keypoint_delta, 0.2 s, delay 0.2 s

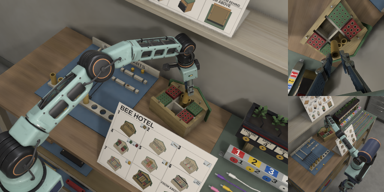R 296 1009 869, 28 96 7, -25 0 97, 26. Base. Camera 1201, 7 78 63, 100 -9 0

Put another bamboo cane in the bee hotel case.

R498514498500499513504498495 B500500500
